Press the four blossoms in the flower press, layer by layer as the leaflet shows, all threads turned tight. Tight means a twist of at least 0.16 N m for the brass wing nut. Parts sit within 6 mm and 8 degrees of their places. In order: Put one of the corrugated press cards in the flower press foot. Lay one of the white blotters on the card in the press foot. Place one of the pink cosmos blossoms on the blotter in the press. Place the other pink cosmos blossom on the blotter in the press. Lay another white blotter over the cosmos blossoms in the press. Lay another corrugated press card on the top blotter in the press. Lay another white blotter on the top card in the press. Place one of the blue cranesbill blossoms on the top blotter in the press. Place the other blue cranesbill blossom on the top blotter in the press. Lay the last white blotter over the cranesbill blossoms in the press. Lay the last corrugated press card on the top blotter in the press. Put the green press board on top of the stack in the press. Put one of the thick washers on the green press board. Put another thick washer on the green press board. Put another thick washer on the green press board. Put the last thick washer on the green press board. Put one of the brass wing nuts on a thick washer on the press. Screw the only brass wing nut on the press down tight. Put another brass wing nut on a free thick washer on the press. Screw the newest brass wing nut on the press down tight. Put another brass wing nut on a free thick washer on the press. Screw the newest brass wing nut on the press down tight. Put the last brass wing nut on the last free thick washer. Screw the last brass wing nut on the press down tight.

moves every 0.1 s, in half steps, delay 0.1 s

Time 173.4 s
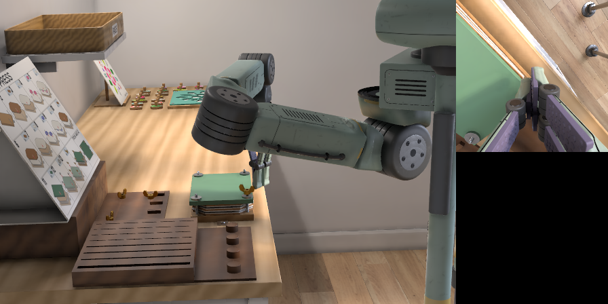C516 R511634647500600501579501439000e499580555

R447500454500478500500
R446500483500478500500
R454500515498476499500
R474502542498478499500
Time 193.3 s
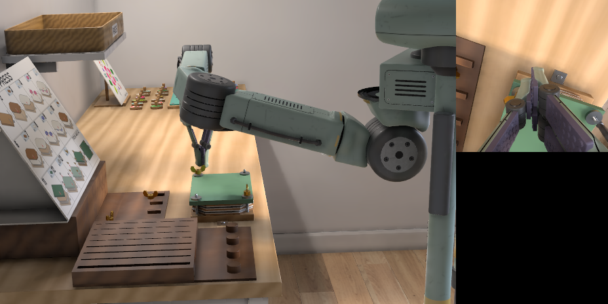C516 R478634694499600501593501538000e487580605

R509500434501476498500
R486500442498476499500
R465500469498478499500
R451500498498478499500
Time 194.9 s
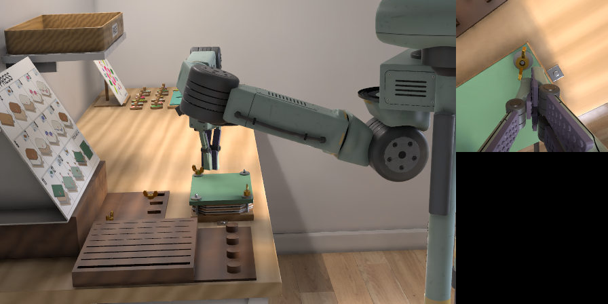C516 R482635686499600501548500588000e488575595

hold
R500500500
hold
hold
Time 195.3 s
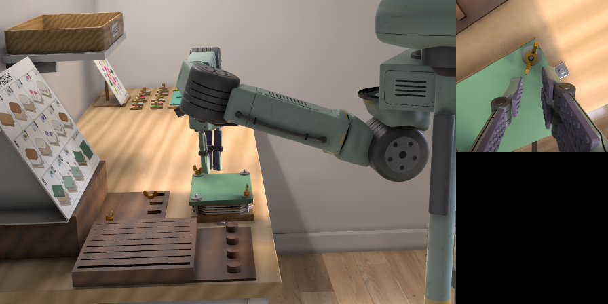C516 R482635685499600500547500588024e489575595

hold
hold
R479500510500518500500
R459502518500534500500
R462510517500526500500
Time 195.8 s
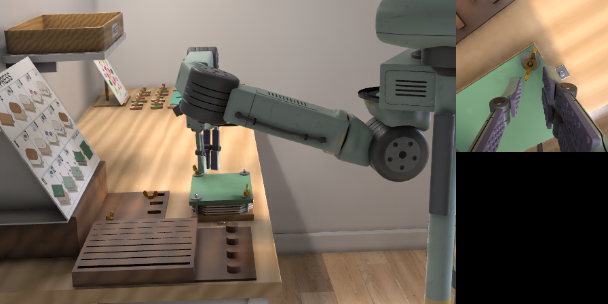C516 R480635687499600500555500584024e488575596

R476514510500510500476
R489510505
hold
R500500500
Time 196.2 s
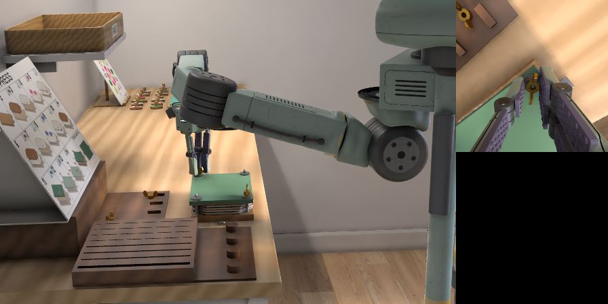C516 R475637689500600500561500579014e487578599

hold
hold
R500500500500506500500
R500500500500538500500
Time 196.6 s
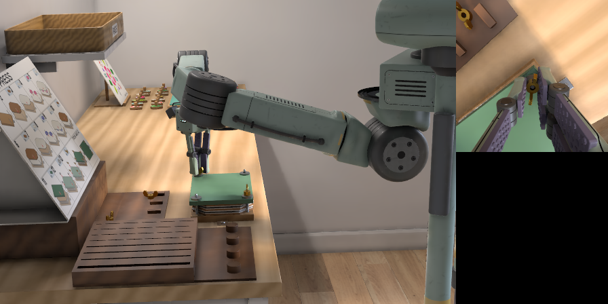C516 R475637689499600500562500578013e487578599

R500500500500574500500
R499500502500592500500
R499500502500594500500
R499500502500592500500
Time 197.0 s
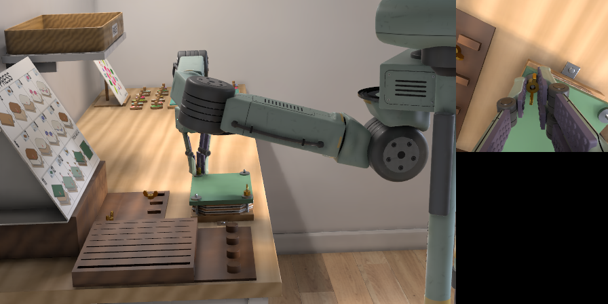C516 R475637689500600500593500538012e487581599

R499500502500596500500
R499500502502596501500
R499500502502588501500
R499500502500556500500
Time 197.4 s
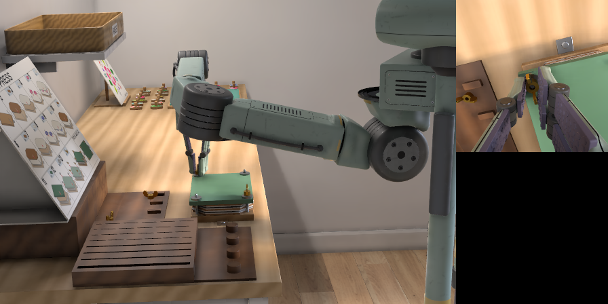C516 R475637689500600500596500471013e486584599

R497500501
R496500499500506500500
hold
R494500501500508500500
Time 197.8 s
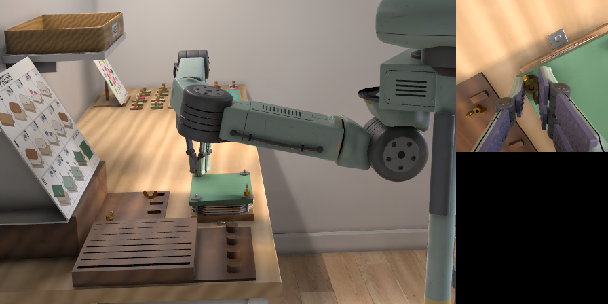C516 R476637689500600500590500456014e486585600

R494500501500536500500
R496500502500562500500
R496500502500550500500
R495502504
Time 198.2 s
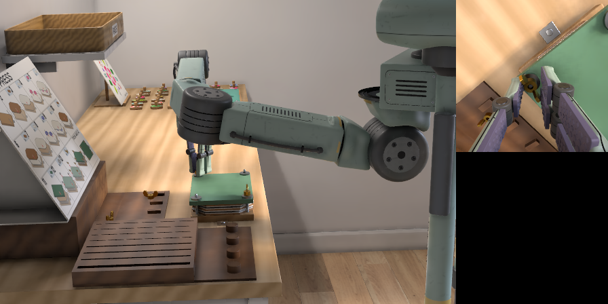C516 R476637688500600500576500434021e485586599

hold
hold
R497502505502504501506
hold
hold
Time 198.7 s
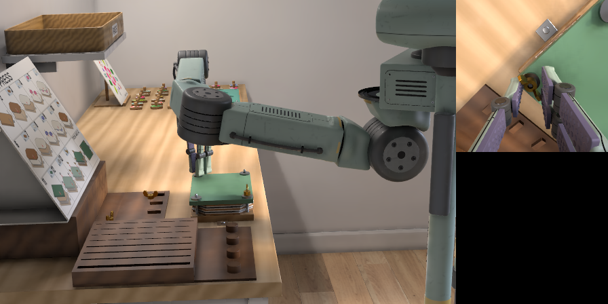C516 R476637688500600500573500432022e485586599

hold
hold
hold
R499482502
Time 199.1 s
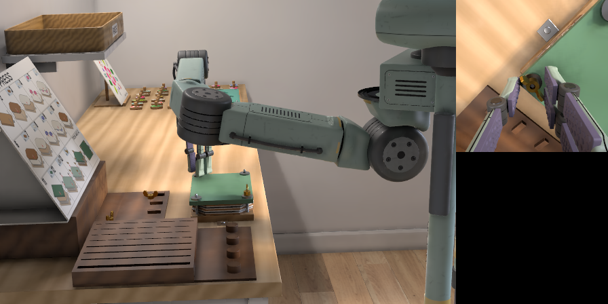C516 R475637689500600500572500430028e485586600

R497462501500500500494
R492454494500498500500
R481460482499496497500
R462480460496490495500
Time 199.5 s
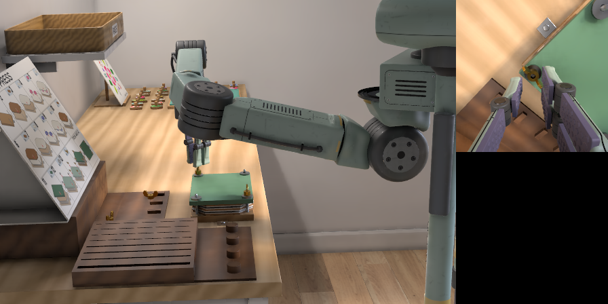C516 R474630688500600500572500431022e486583600

R444496440496486495500
R433506428497480498500
R428508424498476499500
R425512425499472502500
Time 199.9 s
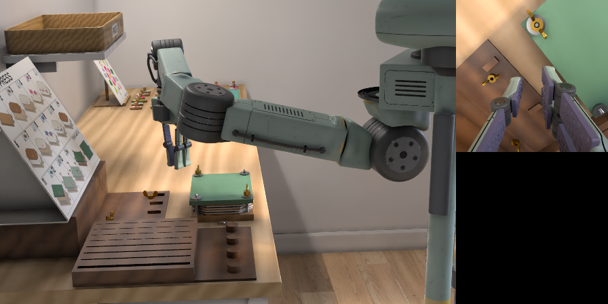C516 R462629675503600498580496440022e486583592

R424514427500470507500
R421516427500468507500
R422518430501470506500e503516463
R421520434502472504500
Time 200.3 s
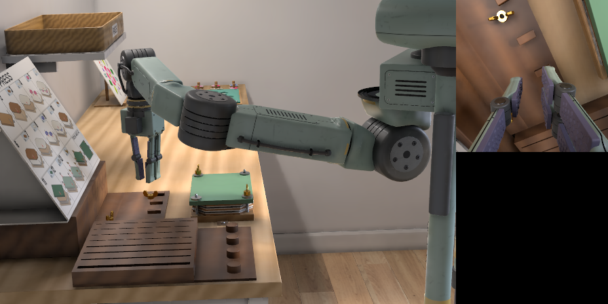C516 R446632659500600499591499459022e487584582

R423522438502474501500
R434528448500480500500
R448532460500486500500
R470532480500492500500
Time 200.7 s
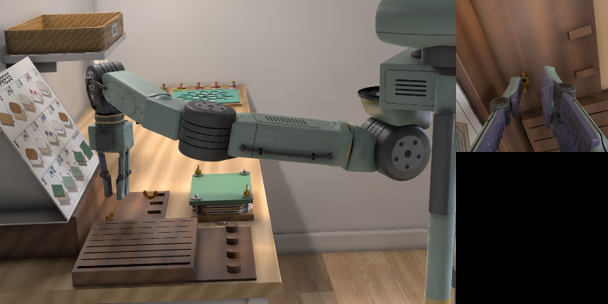C516 R431637647500600500597500475022e487588578

R488528492
R498516499
R500504500
hold
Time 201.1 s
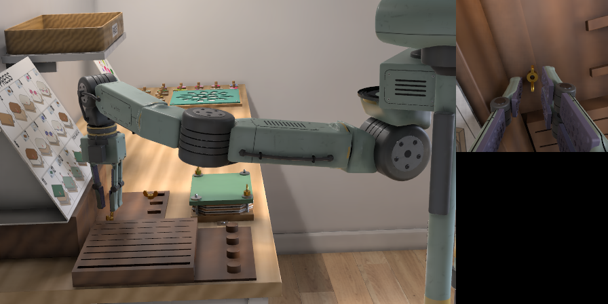C516 R428642645500600500597500477022e487591578

hold
R500516500502498501500
R498532499502494501500
R499538497
R500532500
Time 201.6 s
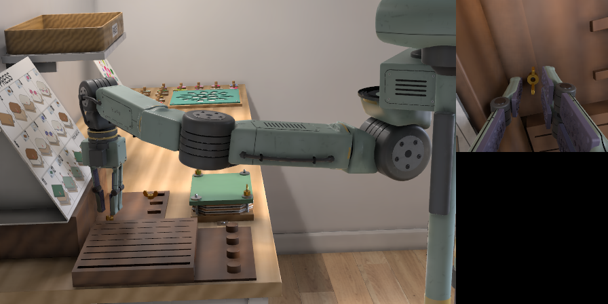C516 R428646645500600500598500480022e487593577

R500518500
hold
hold
R500500500500500500478
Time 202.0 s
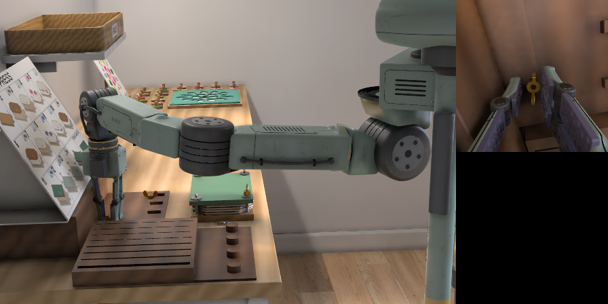C516 R428650645500600500598500480022e487594577

hold
hold
hold
hold
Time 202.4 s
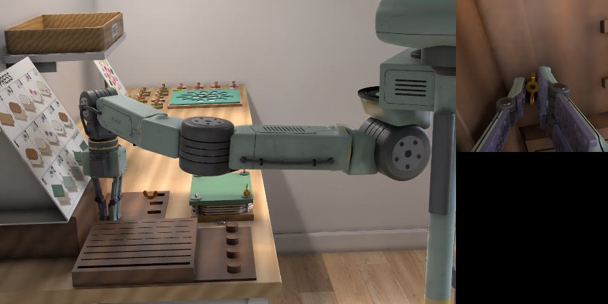C516 R428650645500600500598500480013e487595577

hold
hold
hold
R503480502
R511462505
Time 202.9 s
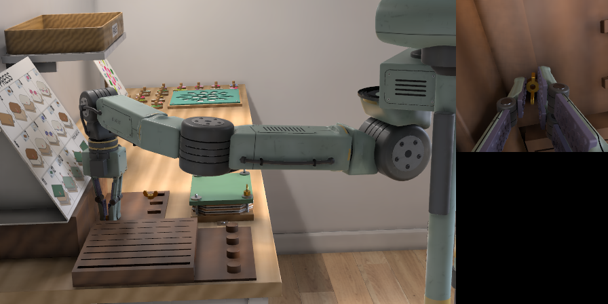C516 R428649645500600500598500480012e487594577

R535456519500496500500
R560464536500494500500
R578472548498494499500
R589472554498492499500
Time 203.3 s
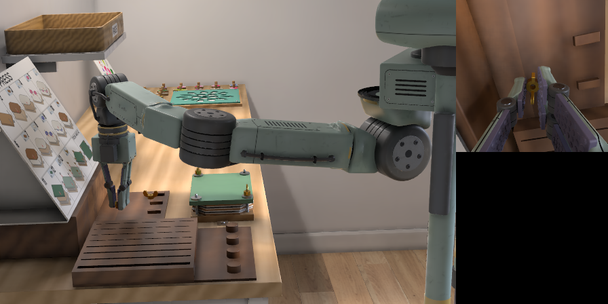C516 R435642649499600501598501482012e488590576

R595474555501492498500
R594476554501492498500
R594476557501492498500
R594476557499492497500
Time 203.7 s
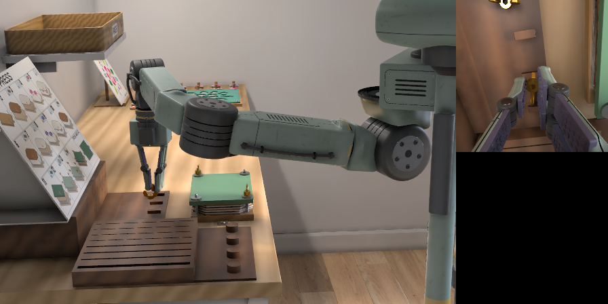C516 R454636661499600500599501488012e488586577

R594474557501492498500
R593474556501492498500
R593476556501492498500
R593476556500492500500e498482549
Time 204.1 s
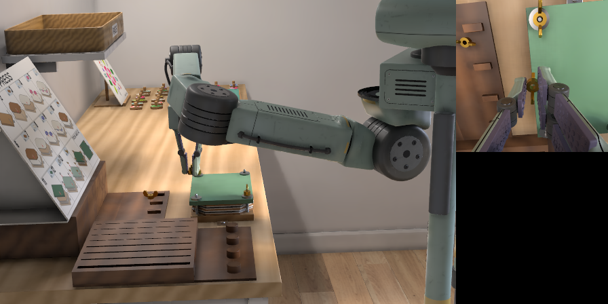C516 R474631673499600501600501494012e488581584

R594476554500492500500
R590476552499492497500
R579482547501492498500
R560490536501494498500
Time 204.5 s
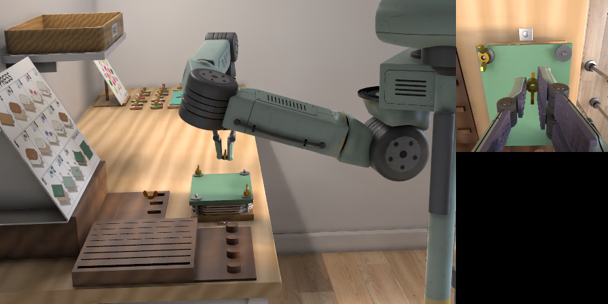C516 R494626684499600500600501500012e488576595

R534506521
R515520510
R503518502
hold
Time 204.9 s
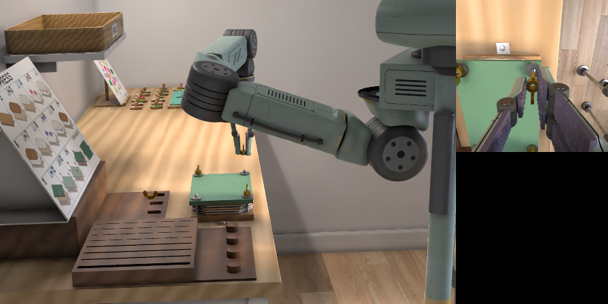C516 R503626690500600500600500503012e488575601

hold
hold
R500516500
R500532500
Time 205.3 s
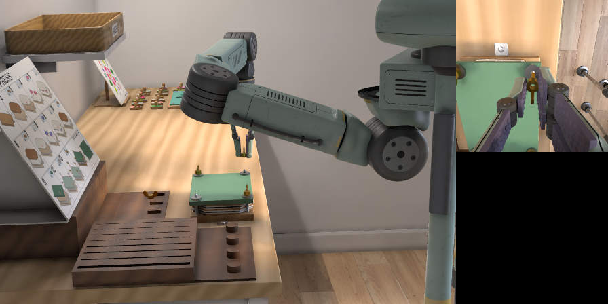C516 R503627690500600501600500502012e488576600

R500538500
R500532500
R500524500
R498516499500506500500
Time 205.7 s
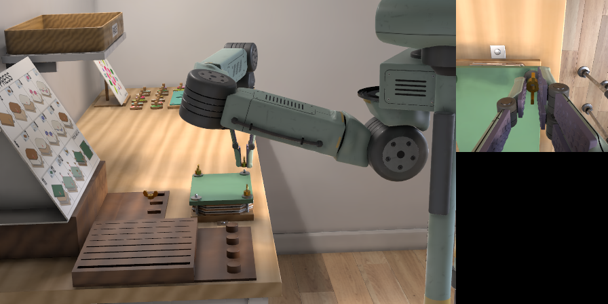C516 R503635690500600501600500502012e487579600

R500508500499538502500
R499504502499572502500
R499504502500590500500
R499504502500596500500
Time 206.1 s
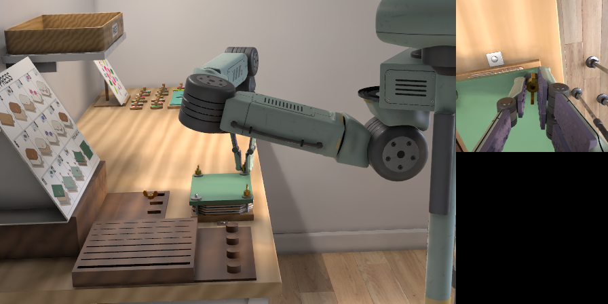C516 R503636690500600500597500476012e486581601

R499504502500598500500
R499504502500590500500
R499500502500556500500
R499494502500522500500
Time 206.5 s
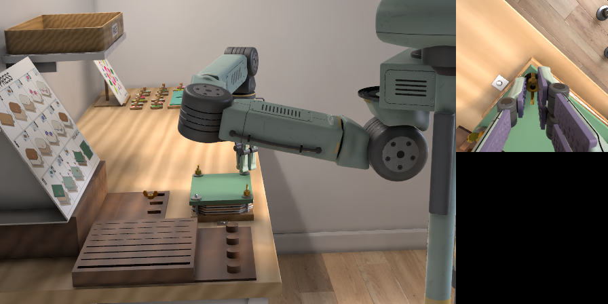C516 R503636690500600500560500420012e485585602

hold
hold
R499494502500500500510
R499494502500500500507
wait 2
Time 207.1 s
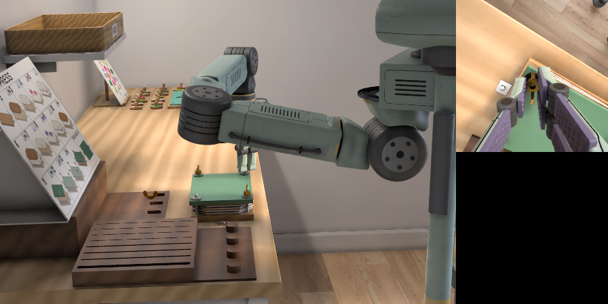C516 R503636690500600500552500415012e485586602

hold
hold
hold
hold
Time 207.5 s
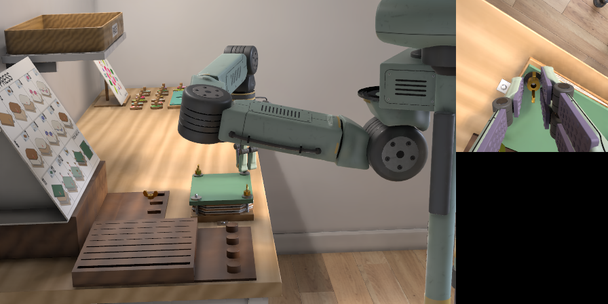C516 R503635690500600500552500415019e485586602

hold
R493494496
R485490490
R469492481
R457498481500498500480
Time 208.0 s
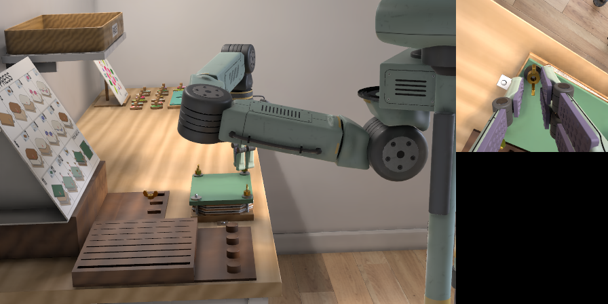C516 R501634688500600500552500415019e485585601

R469502506500492500500
R492502536500484500500
R525500556502478501500
R549500553502476501500
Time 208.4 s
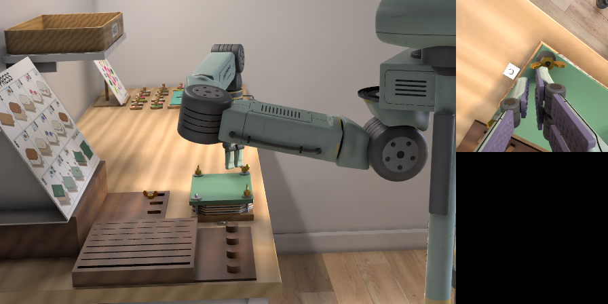C516 R496634691500600499559500419003e485585601

R564500534500476500500
R561500510500476500500
R544500482502478501500
R524500458500478500500
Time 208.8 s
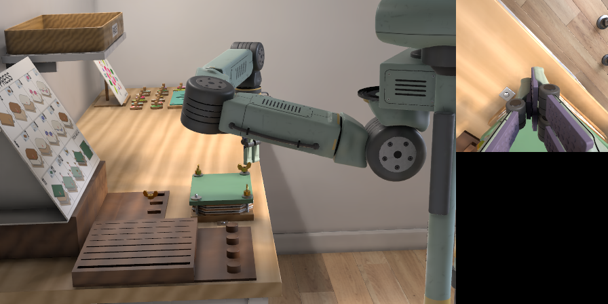C516 R508634697500600500572500431000e487583609

R496500439501476498500
R472500435501476498500e497508430
R451500447498478499500
R444500469498478499500
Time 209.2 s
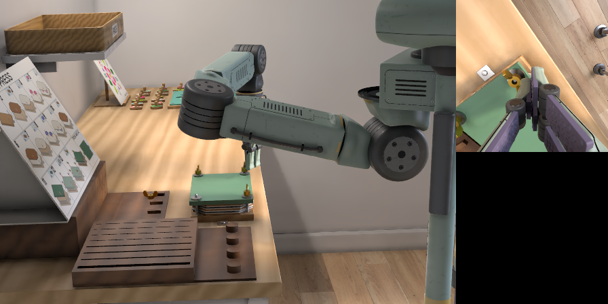C516 R506634685500600501583501444000e486582598

R450500500498478499500
R462502527500476500500
R483500554499476502500
R506500569499478502500
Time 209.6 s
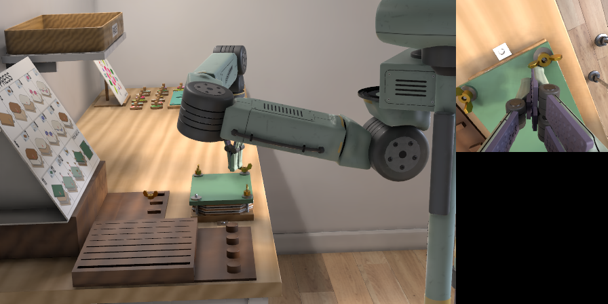C516 R496634687500600500592500461000e486582598

R528500570502478501500
R543500551502478501500
R549498521502478501500
R548500489500478500500
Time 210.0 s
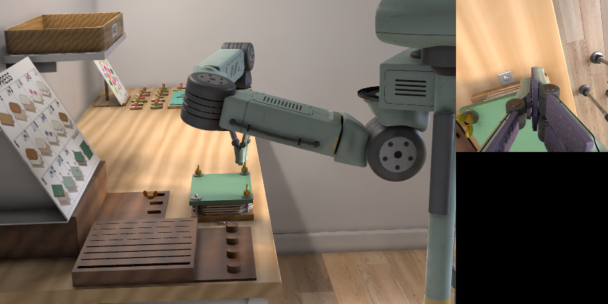C516 R504634698500600500597501476000e487580609

R535500459500478500500
R517500436500476500500
R495500426501476498500
R476500433501478498500
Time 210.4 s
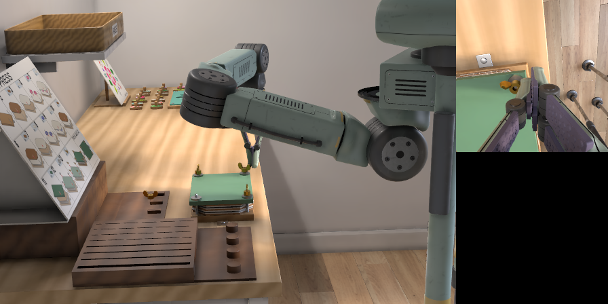C516 R508634687499600501600501493000e487578598

R460500459498478499500
R452500489498476499500
R454502525498476499500
R461502551499478502500
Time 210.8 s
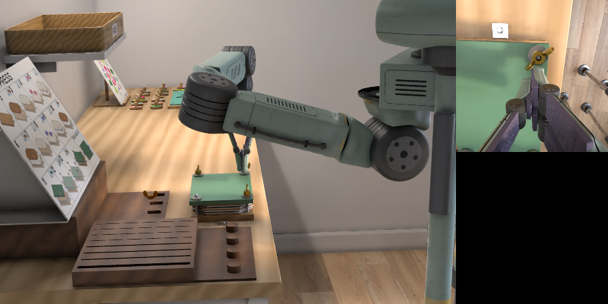C516 R501634682500600501600500508000e488578592

R482500570499478502500
R502500572500478500500
R523500552502478501500
R537500530502478501500
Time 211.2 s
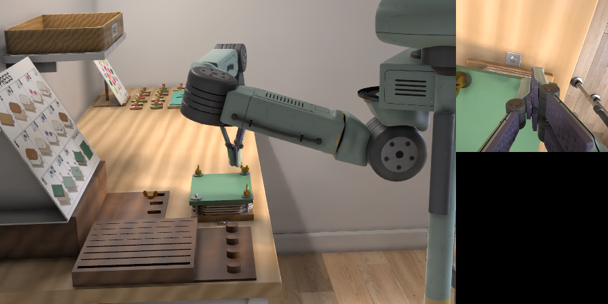C516 R498634695500600500597500524000e488577604

R550500498502478501500
R553500468500476500500e501492477
R539500442500476500500
R523500431500478500500
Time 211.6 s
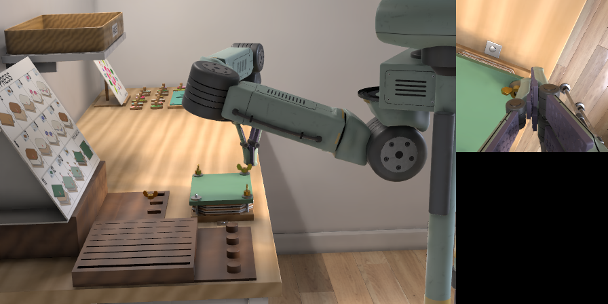C516 R508634691499600501591500542000e488575603

R499500437498478499500
R477500453499478497500
R455500484498478499500
R443500512497476501500
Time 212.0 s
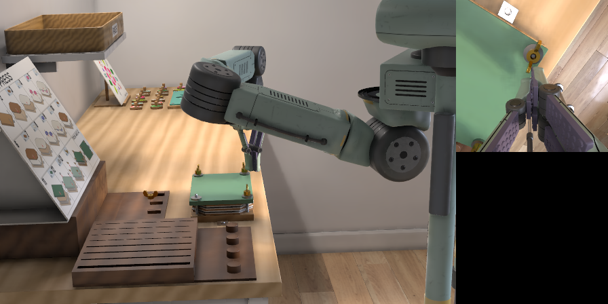C516 R506634682500600501584499554000e489574593

R441500540499476502500
R452502557502478501500
R480502561500478500500
R504500554500478500500
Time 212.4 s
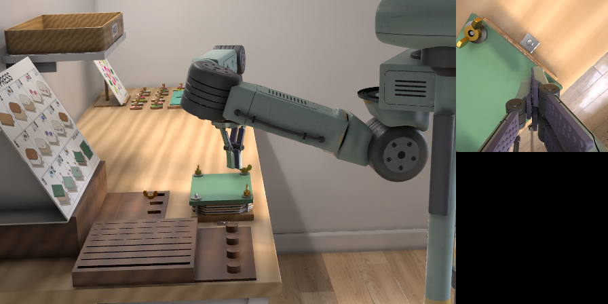C516 R496635692500600500572500569000e489574601

R532500534502478501500
R555500511502478501500e499506516
R565500483502478501500e493518493
R562500462500478500500e495508475
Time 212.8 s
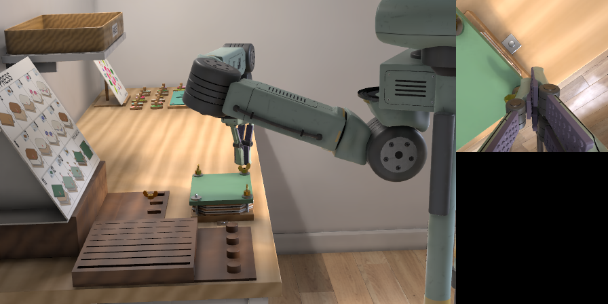C516 R503635695499600500561500579000e489574606

R540500452500476500500
R519500455498478499524
R502500472498486499500
R498500492
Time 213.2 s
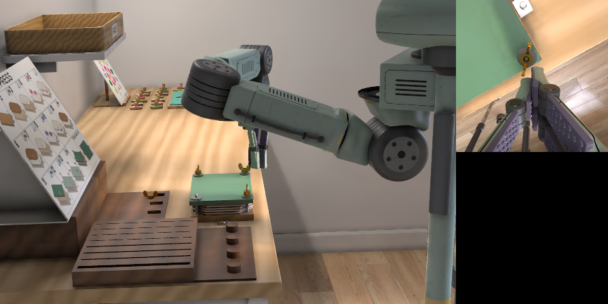C516 R511635686499600500548500588000e489573599

hold
hold
hold
hold
